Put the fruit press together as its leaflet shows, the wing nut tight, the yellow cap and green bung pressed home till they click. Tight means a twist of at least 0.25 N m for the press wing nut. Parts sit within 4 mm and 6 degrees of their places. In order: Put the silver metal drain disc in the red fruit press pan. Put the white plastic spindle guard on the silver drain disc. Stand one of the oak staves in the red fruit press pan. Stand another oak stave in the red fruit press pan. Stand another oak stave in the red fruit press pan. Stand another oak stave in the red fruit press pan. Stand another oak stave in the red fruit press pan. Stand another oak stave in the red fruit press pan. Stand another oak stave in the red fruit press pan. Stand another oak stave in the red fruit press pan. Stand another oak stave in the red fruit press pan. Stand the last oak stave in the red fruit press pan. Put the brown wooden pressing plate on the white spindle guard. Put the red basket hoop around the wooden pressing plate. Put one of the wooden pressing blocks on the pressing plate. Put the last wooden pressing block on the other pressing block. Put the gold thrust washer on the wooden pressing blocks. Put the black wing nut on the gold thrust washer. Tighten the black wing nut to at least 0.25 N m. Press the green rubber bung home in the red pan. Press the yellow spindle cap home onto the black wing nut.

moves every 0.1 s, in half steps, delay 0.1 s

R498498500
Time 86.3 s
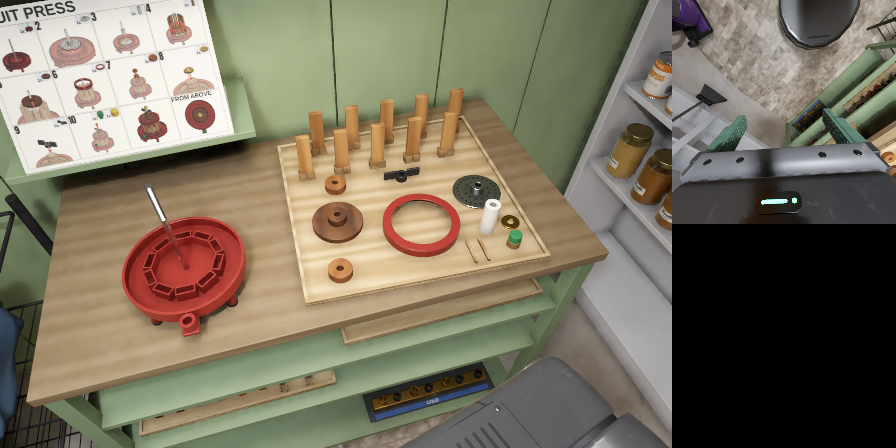C549 R544650268500600500413500549110e464554240

R498494500
R498480499e500482500
R498464499e500464500
R498452500e500456500
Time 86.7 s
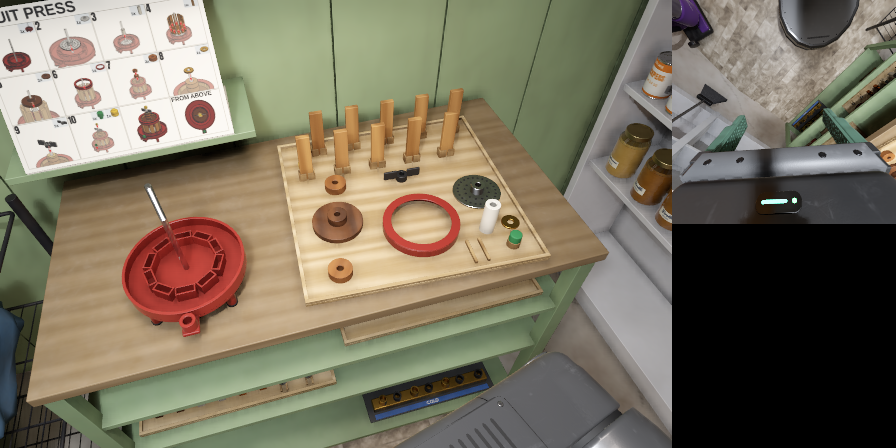C549 R544647268500600500413500549110e464553240

R498448500e498458499
R498454500e498460499
R498462499e500460500
R498468499e502460501
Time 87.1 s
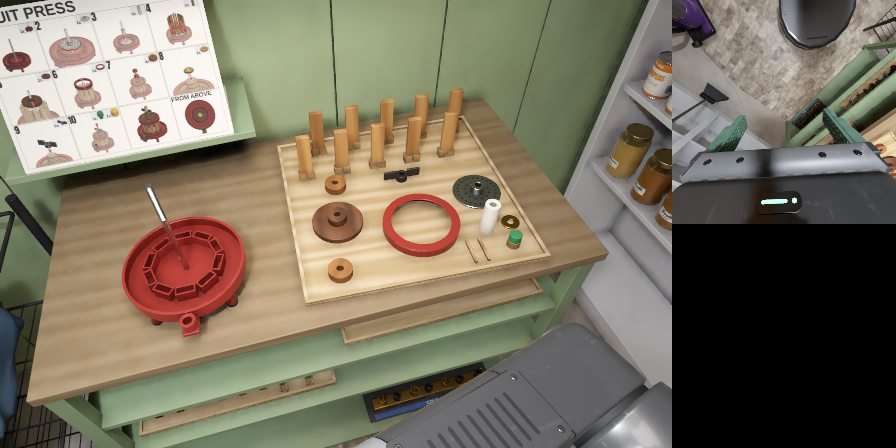C549 R544637269500600500413500549110e464544240

R498478499e505468503
hold
hold
hold
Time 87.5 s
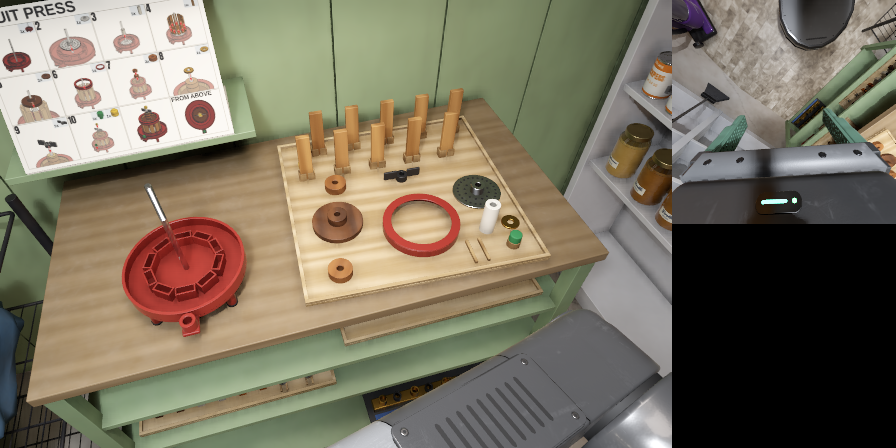C549 R544633268500600500413500549110e465537240

hold
R498498500
B501499501
B504496504
B509491509
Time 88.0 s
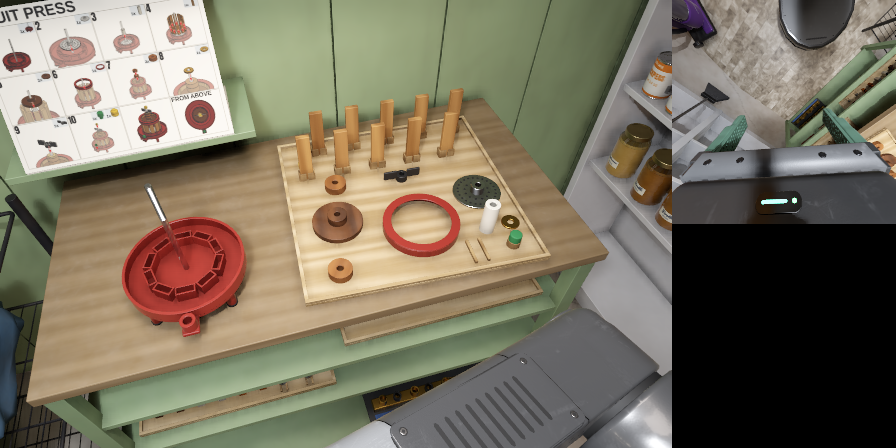C549 R545633269500600500413500549110e465537240

B514486513
B519481517
B524477522
B528473526
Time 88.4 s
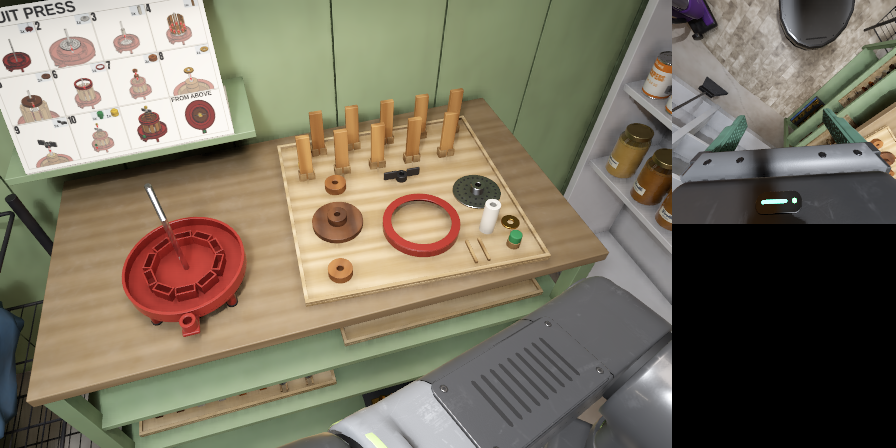C549 R551633276500600500411500545110e471537244

B532469530
B535465533
B539462536
B542460539
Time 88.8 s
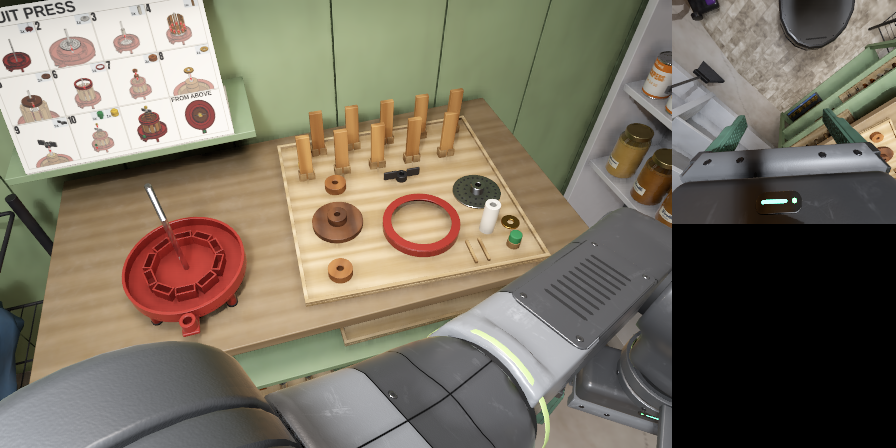C549 R564633293500600500407500537110e487537253

B545457542
B547455544
B549454546
B551452547
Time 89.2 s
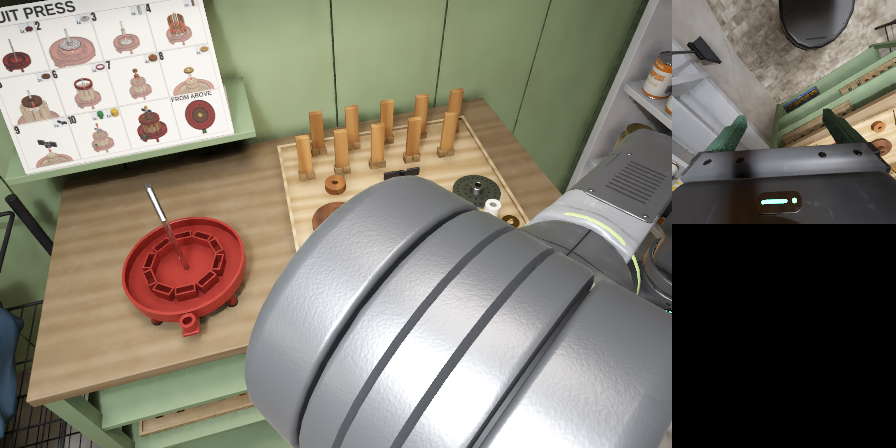C549 R579633318500600500403500524110e507537267

B552451547
B552451548
B552452548
B552452548
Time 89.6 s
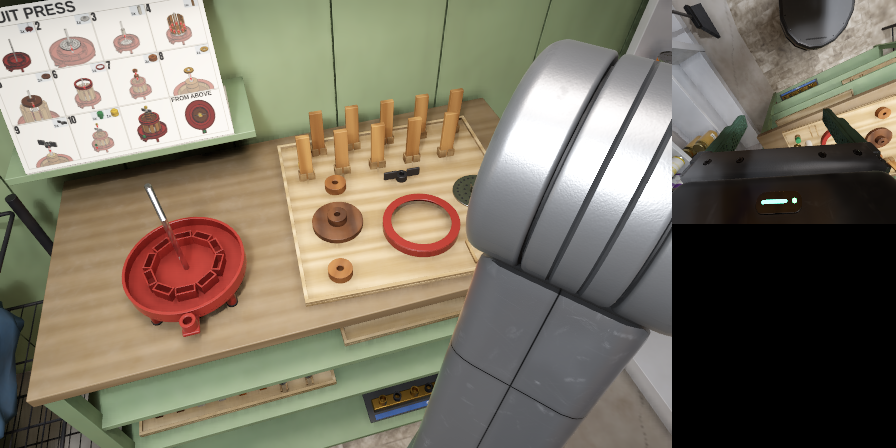C549 R592633349500600500400500510110e528537288

B550452546
B549454545
B547456543
B544458541
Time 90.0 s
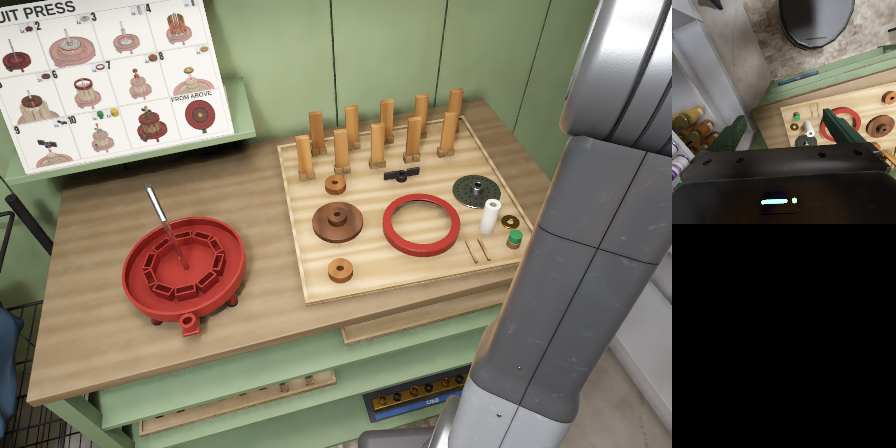C549 R600633380500600500400500495110e545537311

B541460539
B538463536
B535466532
B531470529
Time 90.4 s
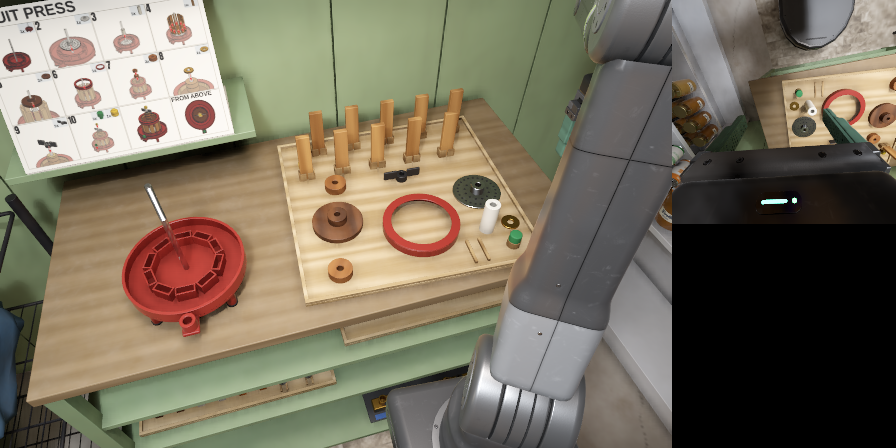C549 R603633406500600500401500484110e557537331

B527474525
B522478521
B517482517
B513487512
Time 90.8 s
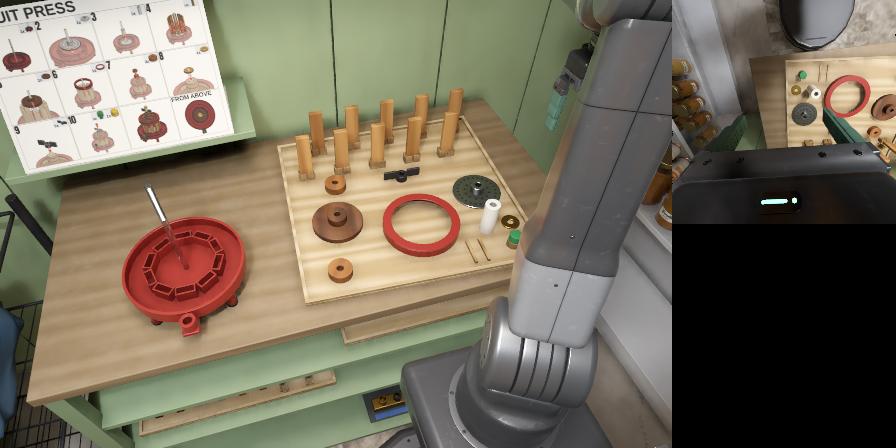C549 R603633422500600500403500477110e563537345

B508492508
B504497504
hold
hold
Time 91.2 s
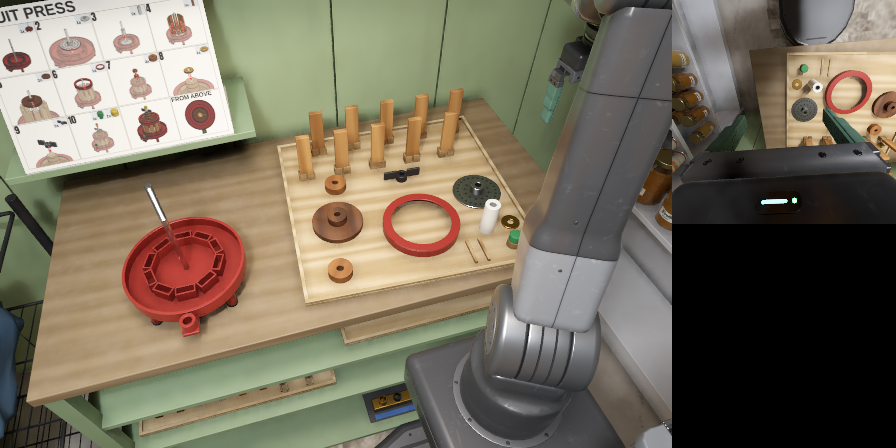C549 R603633427500600500403500475110e565537350

hold
hold
hold
hold
R491504507502496501500
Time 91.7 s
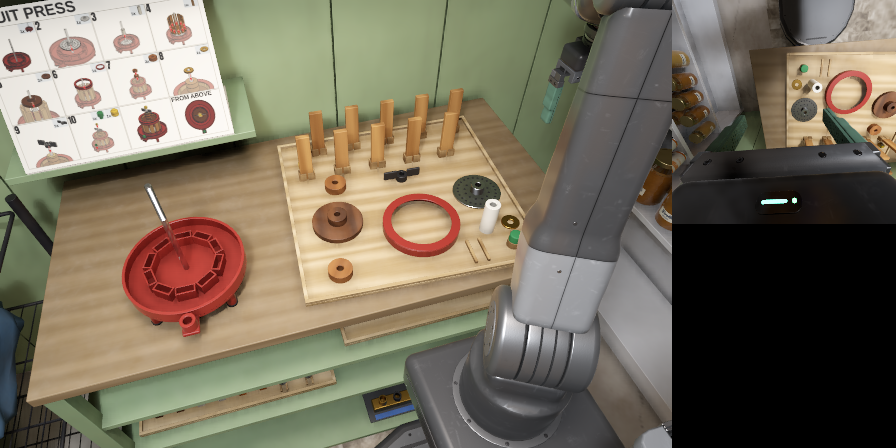C549 R603633427500600500403500475110e565537351

R481512517506492501497
R468540530516484505500
R457570542523474509468
R450592549530464513500
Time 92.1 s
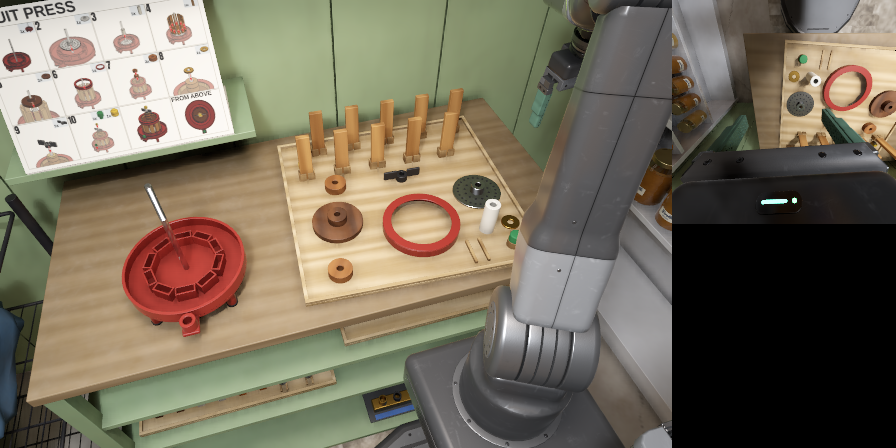C549 R598639432497600508406500466096e565538352

R446602552535456519466
R445604551539452525500
R446604549537452529493
R449606544534454529500
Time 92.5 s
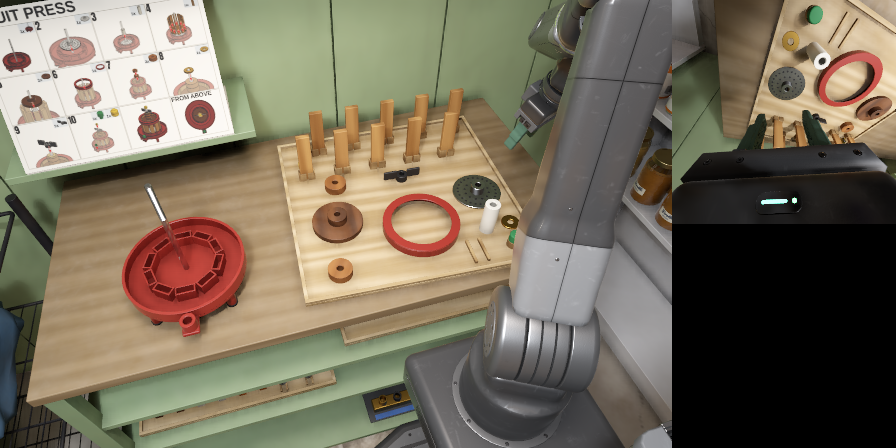C549 R586662443476593528423499437050e568542364

R452606539529456529500
R458602531524464526500
R470594524516474521500
R482572510509486512500
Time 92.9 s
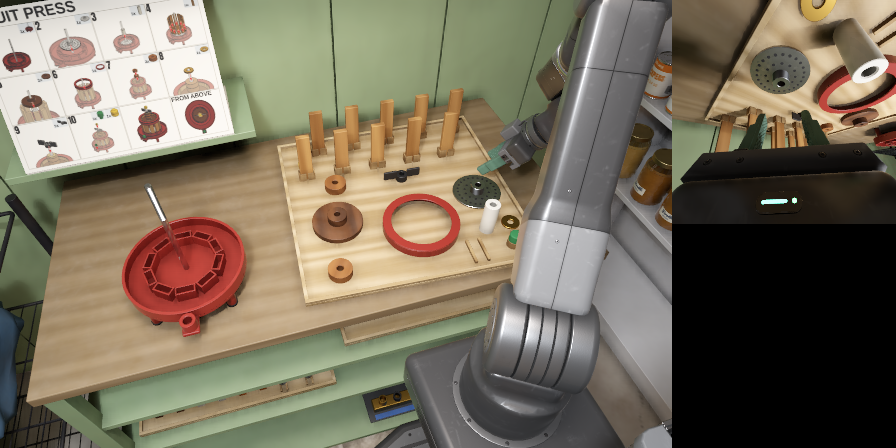C549 R576685452449579534445500417050e579556386

R492548502
R497522498
R499506497
R499500497
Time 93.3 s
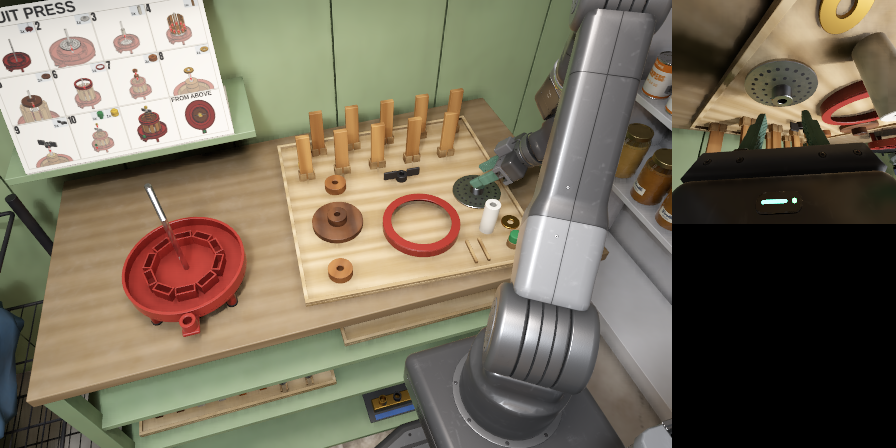C549 R575694453445577534448500415050e584565396

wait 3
R498498496
R498496496
R498496496
hold
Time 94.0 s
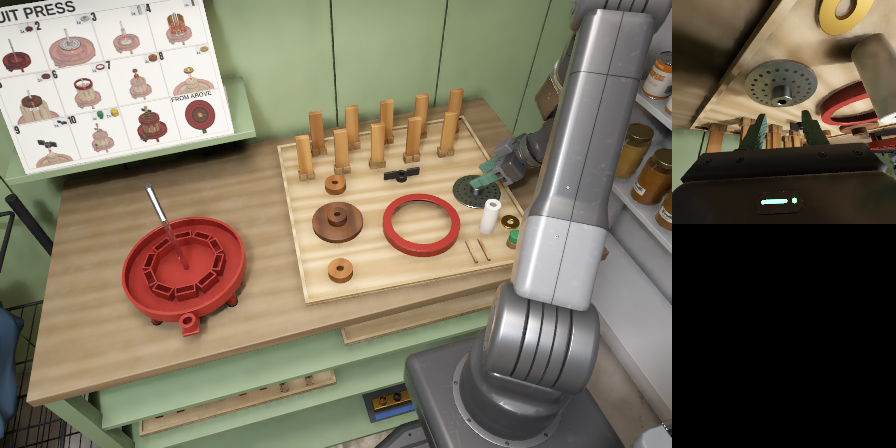C549 R575694453445577534448500415050e584565396

hold
R499516497
R501534498
R500540500
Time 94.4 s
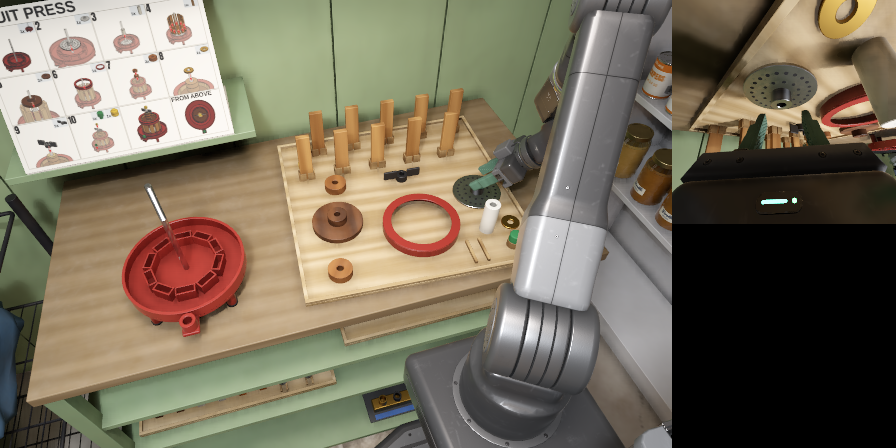C549 R575697453445577534448500415050e584566397

R498534499500498500500
R498518496
R499504497
R499498497
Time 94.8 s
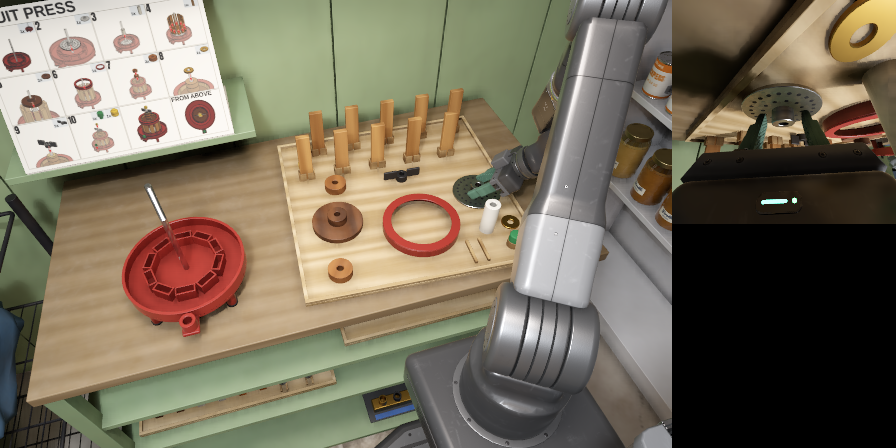C549 R575703453445577533449500414050e586572401

hold
R499498497500500500460
R499498497500500500460
R498498499500500500460
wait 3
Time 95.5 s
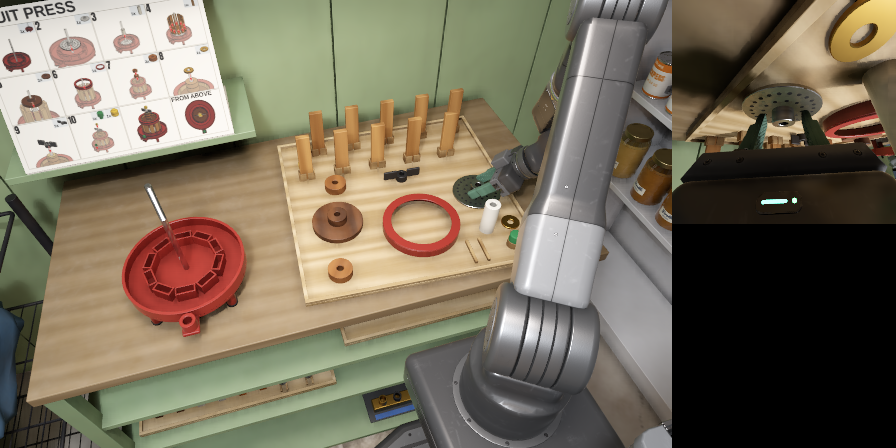C549 R575703453445577533449500414050e586572401

hold
R499498497500500500460
R499498497500500500490
R499498497500500500490
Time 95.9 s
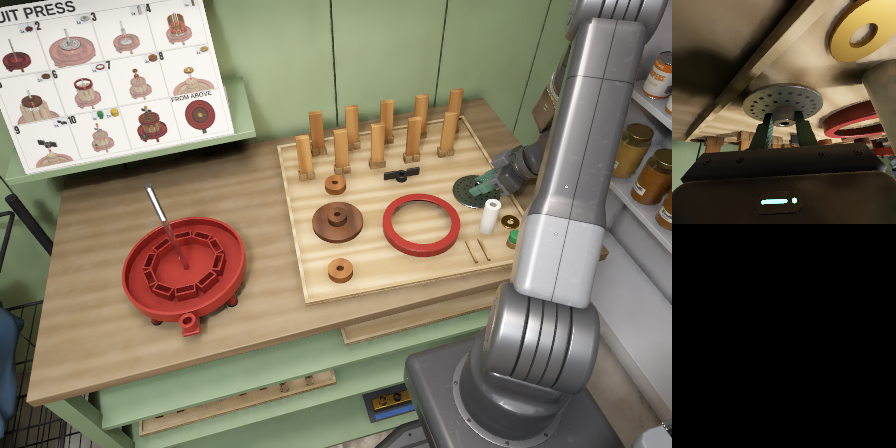C549 R575703453445577533449500414030e586572401

R498496496500500500490
R495476497
R487452495500496500500
R465428484501492498500
R440416476500488500500
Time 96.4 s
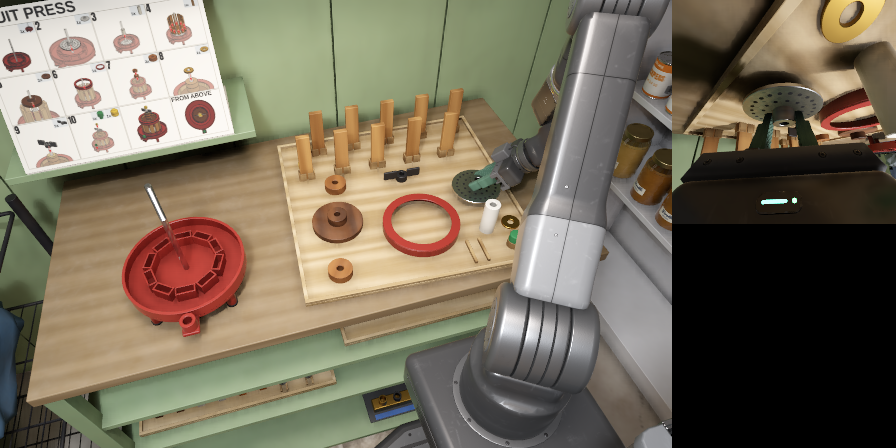C549 R573696452444577532450500413030e584568398

R418416470500484500500
R406424466500482500500
R401432463500480500500
R398436461501478503500
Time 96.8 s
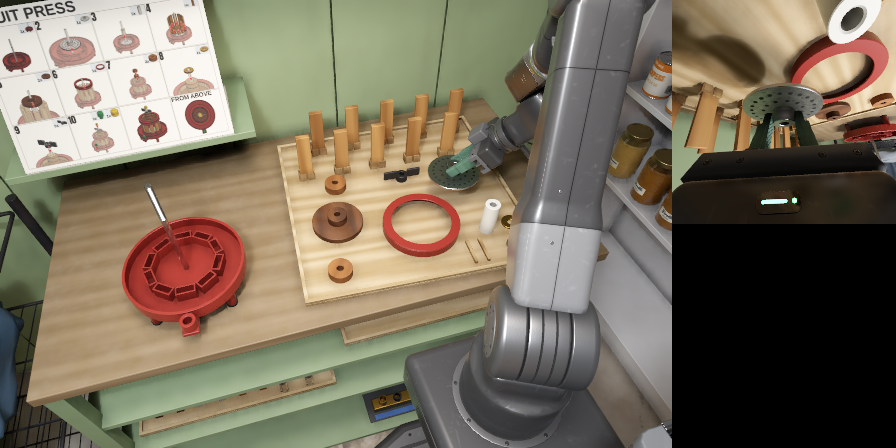C549 R555679446441577525461500408030e572555386

R395438461501476503500
R393442460500476500500
R392446459500474500500
R393448458499474502500
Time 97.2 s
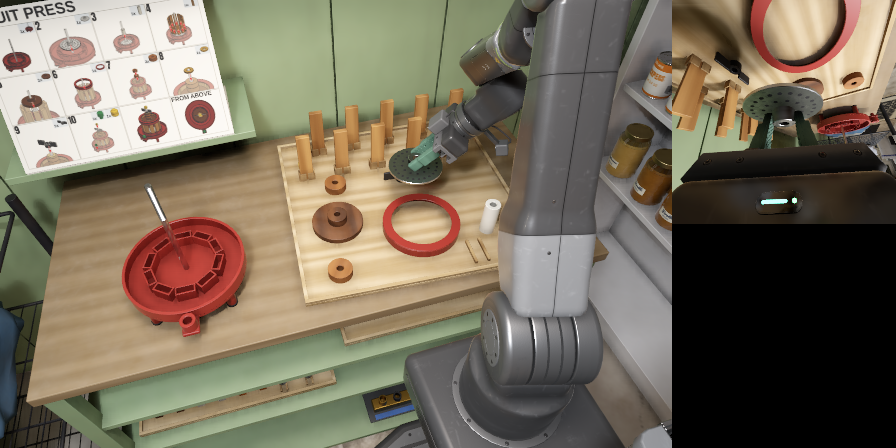C549 R531666438438577514478500402030e559546374

R393450458499472502500
R392450459502472501500
R392452459502472501500
R393452458499472502500
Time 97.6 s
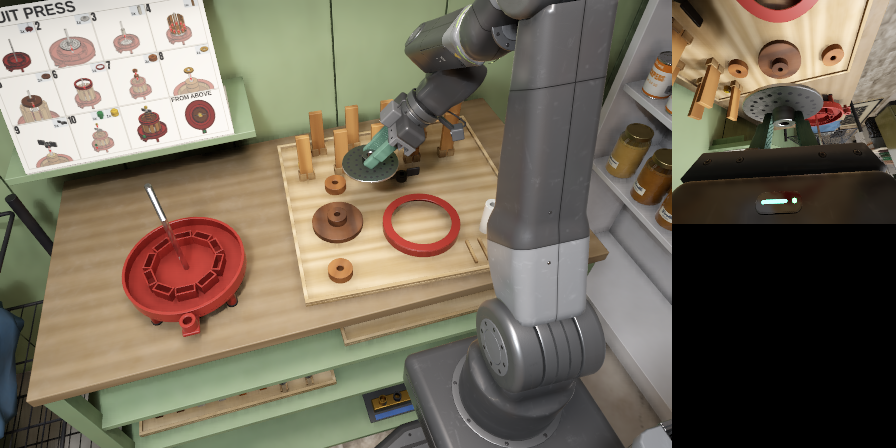C549 R507655429436577501499500400030e550542365

R392454459499474502500
R392454459500474500500
R392456459500472500500
R393456458501474503500
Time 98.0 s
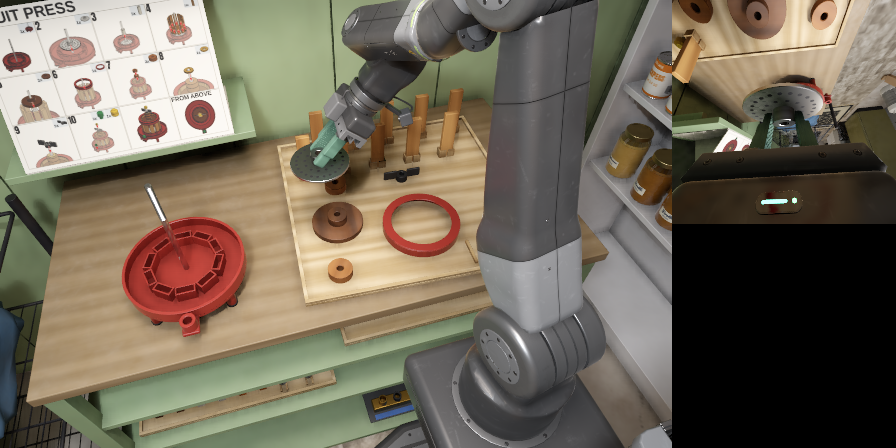C549 R483645420438577487520500402030e542541358

R392458459501476503500
R392458459499476502500
R392460459499476502500
R392460459499478502500
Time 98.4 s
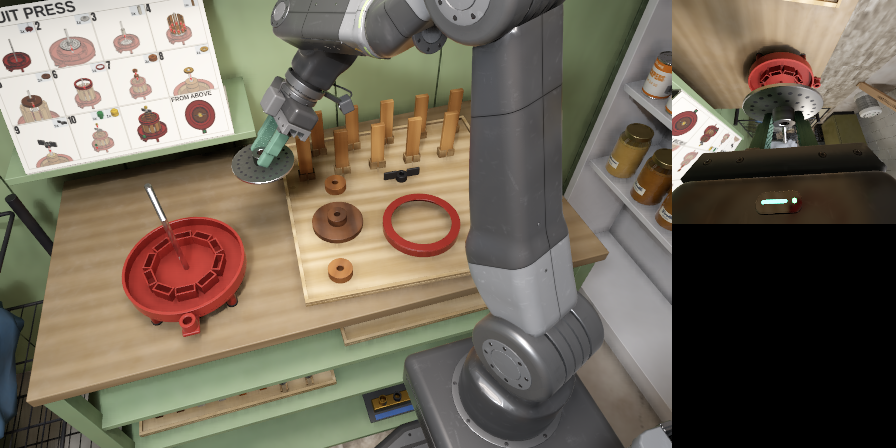C549 R459637411441577475538500408030e534542356

R392462459499480502500
R392464459501482503500
R392470459501486503500
R393476460500488500500
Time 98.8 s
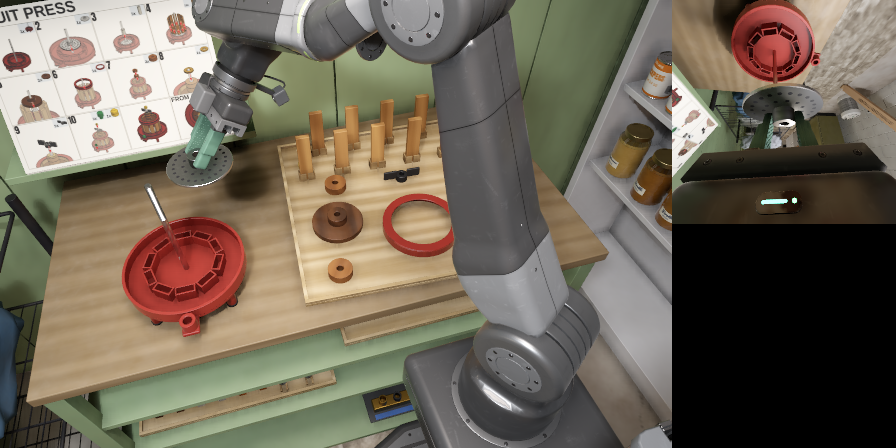C549 R434629403445577467552500414030e523545356

R408490467500492500500
R429504475
R461516487
R489522496
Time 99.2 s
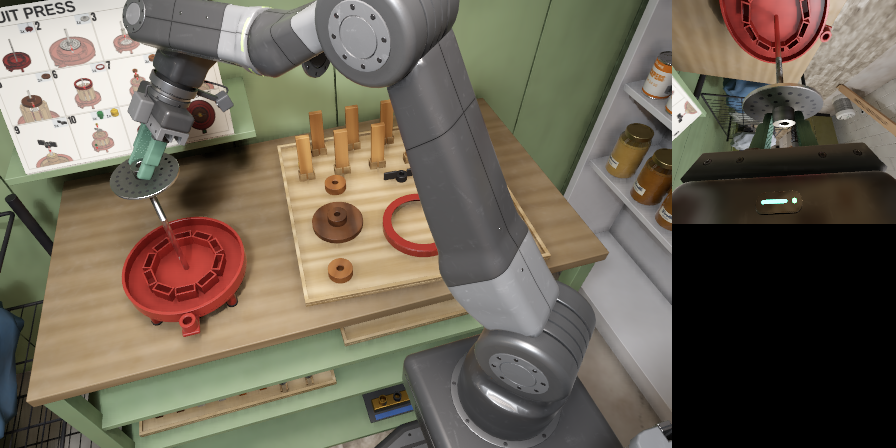C549 R415629396447577464556500417030e511550357

R503514499
hold
R504498498
hold
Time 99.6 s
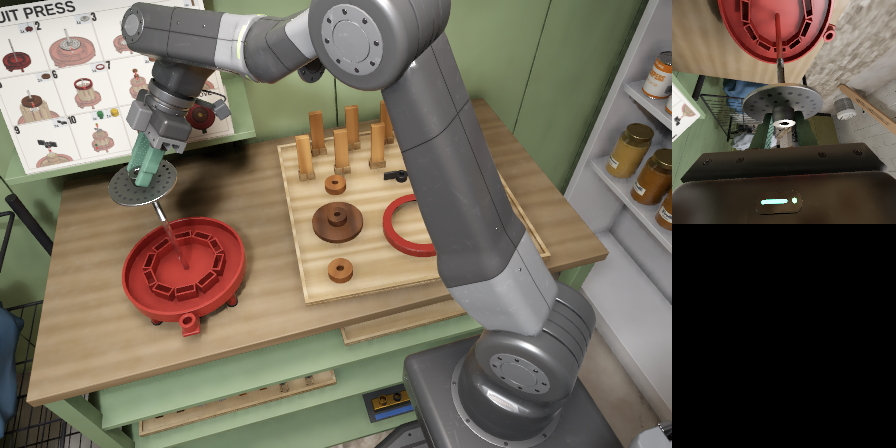C549 R414631396447577464556500417030e509551357

R503498499
hold
R505496499
R507496500
hold
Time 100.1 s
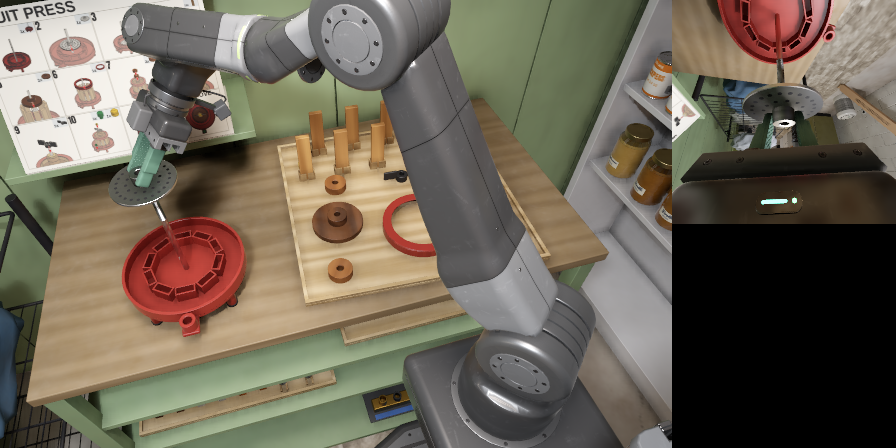C549 R414632396447577464556500417030e509551357

R504498500
hold
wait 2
R506500501
R506504501
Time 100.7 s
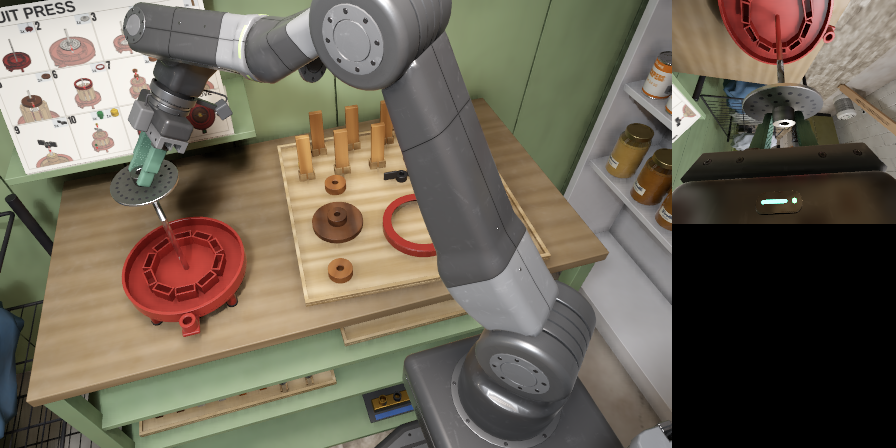C549 R415632397447577464556500417030e510551358

R504506500
R504508498
R504508498
R503508499
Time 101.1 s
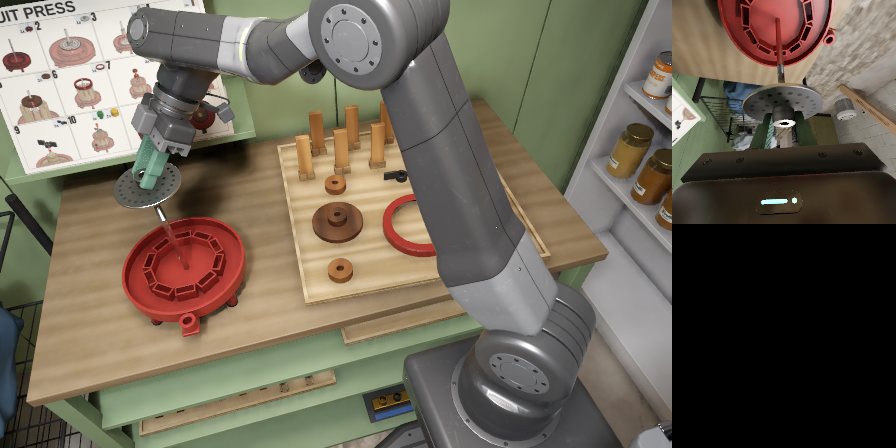C549 R415634397447577464556500417030e509552358

R503508499
R503504499
R504500498
hold
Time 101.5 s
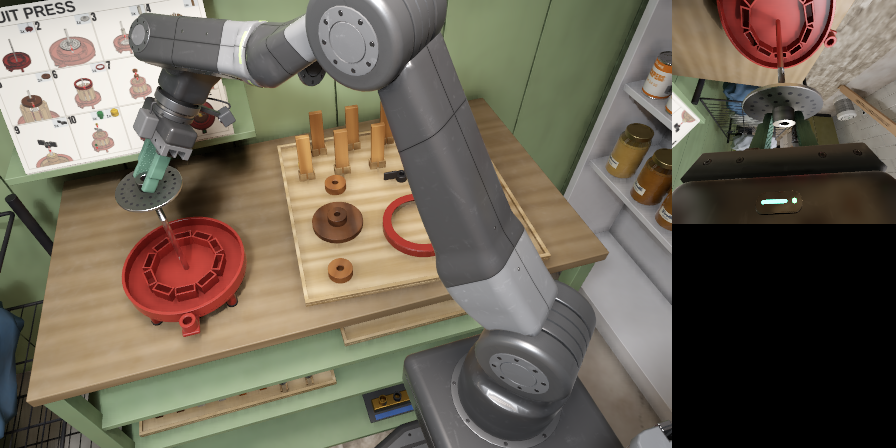C549 R415636397447577464556500417030e509552358

hold
R503520499
R503544499
R503568499
R503578499
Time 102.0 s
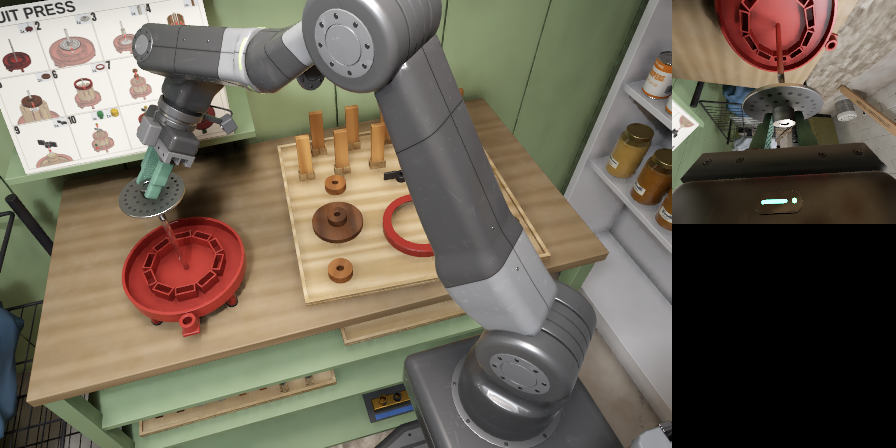C549 R415641397447577464556500417030e507554360

R504588498
R504588498
R505590499
R503590499
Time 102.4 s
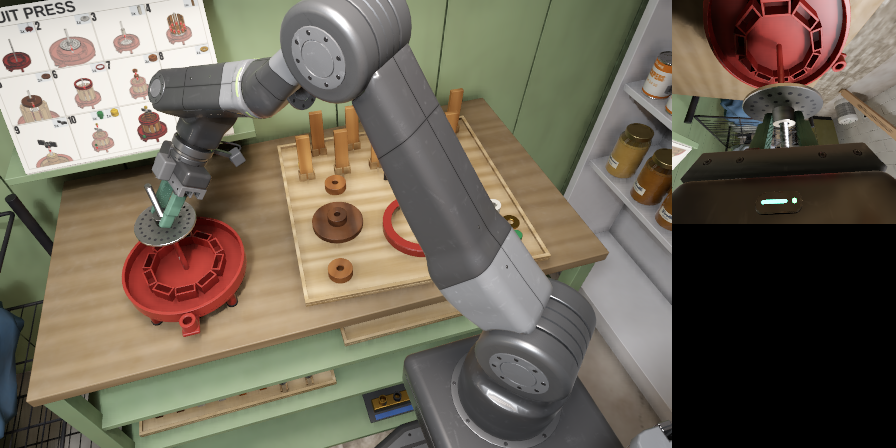C549 R415660397447577464556500417030e501560364

R504590498
R504588498
R503578499
R503564499
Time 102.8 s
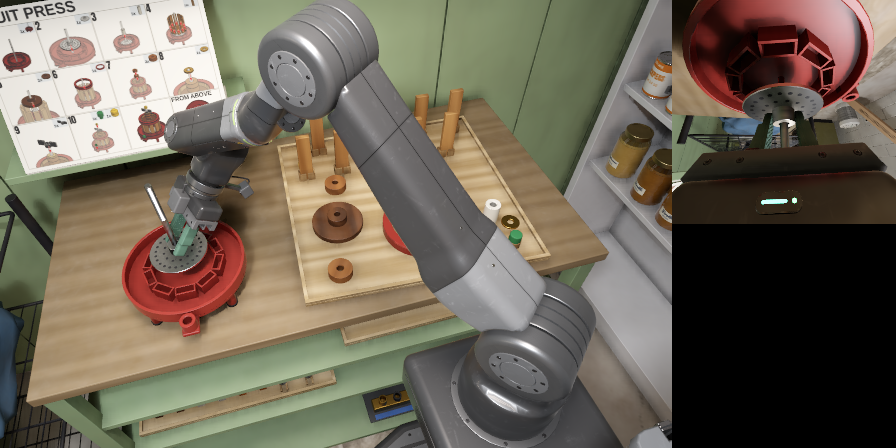C549 R415681397447577464556500417030e493569370

R504544498
R504526498
R503510499
hold
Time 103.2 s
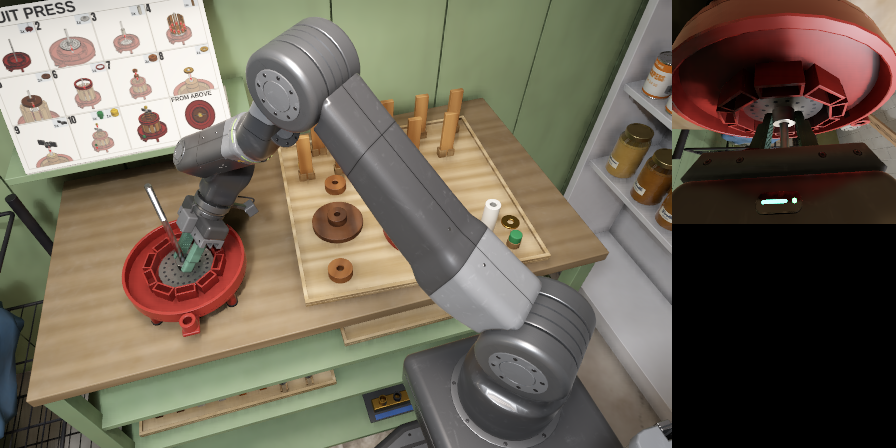C549 R415692397447577465555500417030e489575374

hold
R503498499500500500515
hold
hold
hold
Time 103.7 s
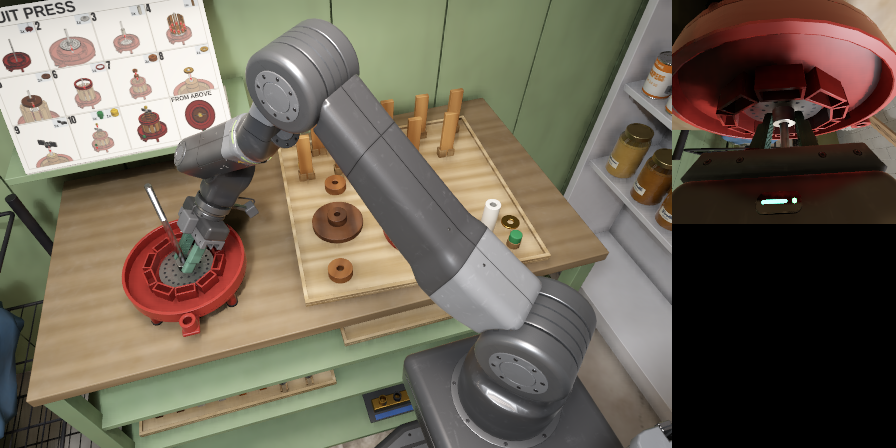C549 R415692397447577464556500417039e489575374

hold
hold
R508488502
R522472510
R540458519
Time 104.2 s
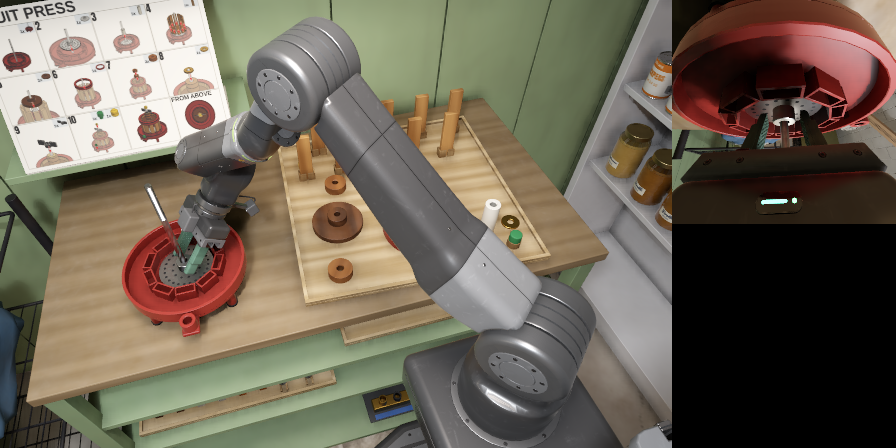C549 R416691397447577464556500417045e490575374

R557452522
R579456523500504500500
R602464523500506500500
R619470523500506500500
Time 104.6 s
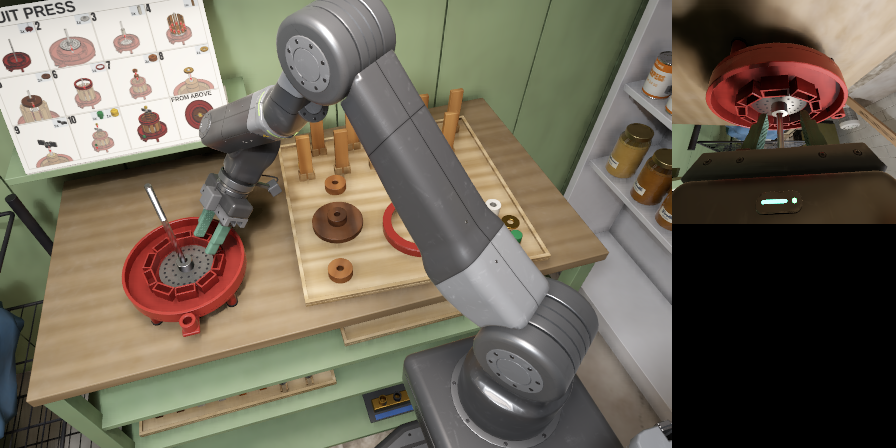C549 R431682403446577466554500416045e499567374

R624476522500506500500
R625480520500508500504
R624484517500508500500
R625486516498508499500
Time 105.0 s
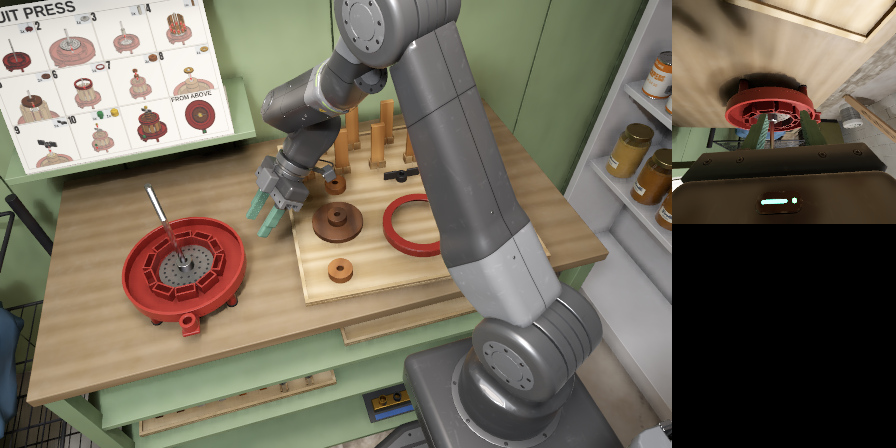C549 R457677407443576469549500413045e515557375

R627486517499508497500
R627488517501510498505
R627488517500510500500
R627490517500510500497
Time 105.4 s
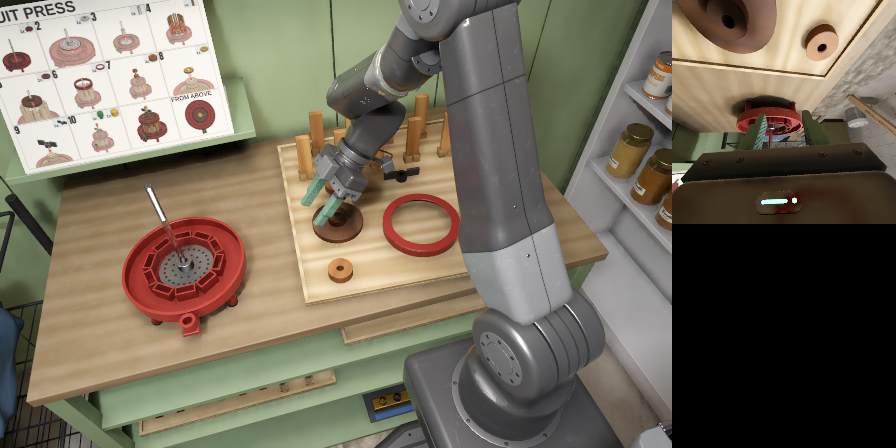C549 R485674411442577473542500409050e530551376

R625492516500510500500
R625492516498508499500
R627492517499508497500
R625494516501510498500
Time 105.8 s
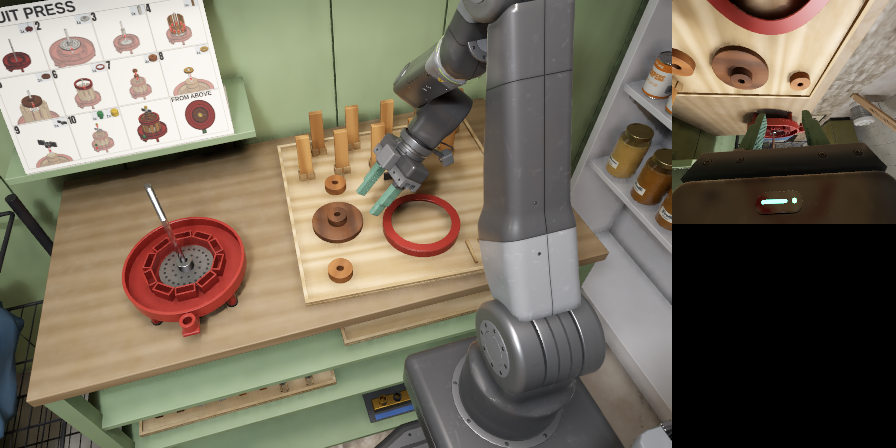C549 R513672415439576477536500407048e545549377

R625496516500510500500
R627498517500508500500
R627502517499506497500
R625504516499506497500
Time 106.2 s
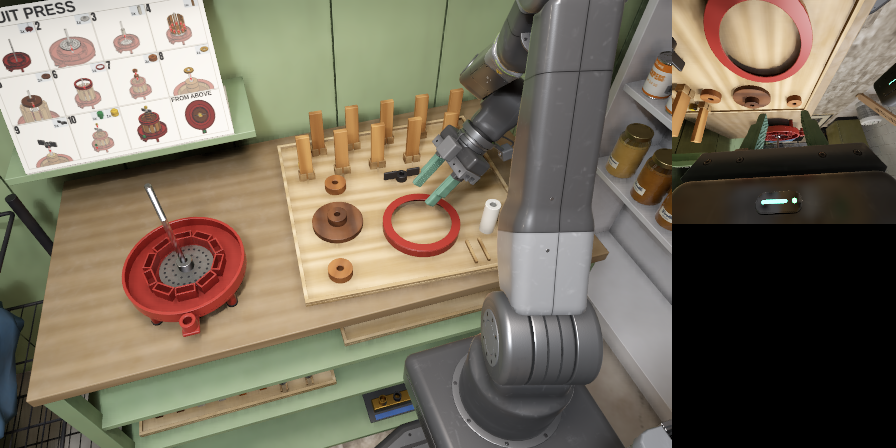C549 R540671419438576482529500404047e560549378

R625508516500506500500
R619516514500506500500
R607528512
R578534509
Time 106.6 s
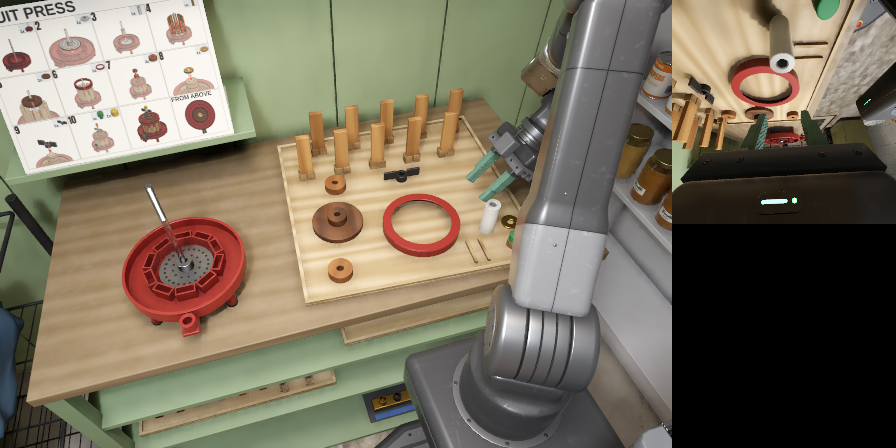C549 R567674422437576484524500403047e574552382

R541536505
R512528503
R501514498
hold
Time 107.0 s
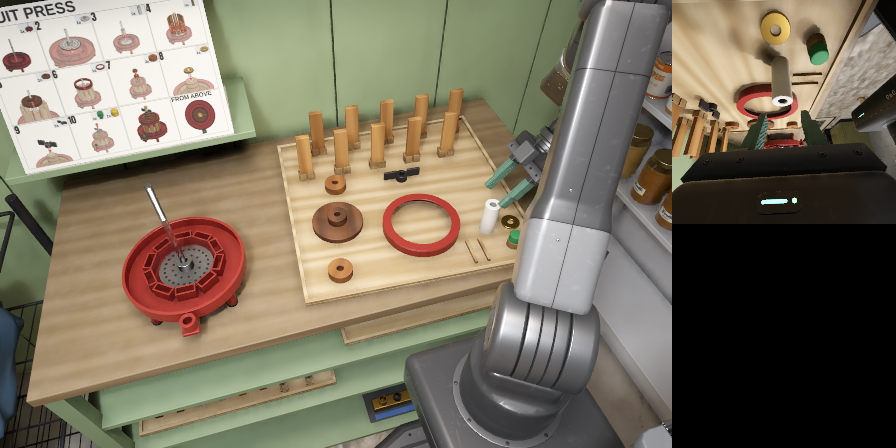C549 R575680423437576484525500403047e581558388

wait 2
R498498499
hold
R495498497
R493498496
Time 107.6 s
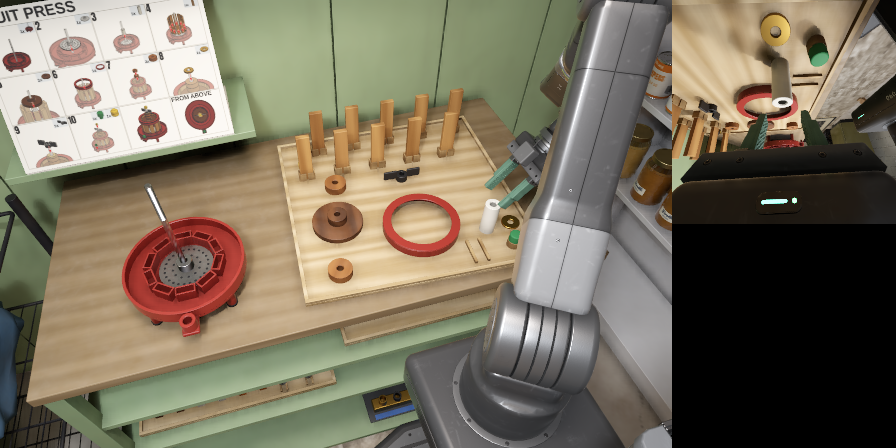C549 R575680423437576484525500403047e581558388

hold
hold
R498512499
R498526499
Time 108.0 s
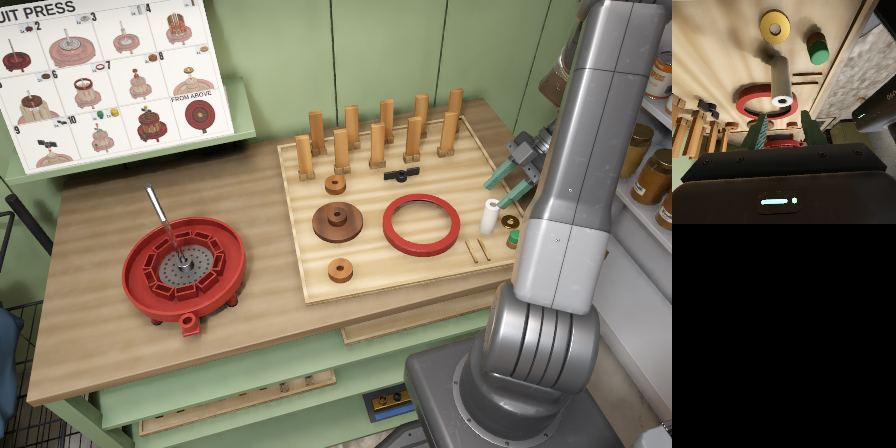C549 R575681423437576484525500403047e581558388

R498536499
R498536499
R499532497
R499524497
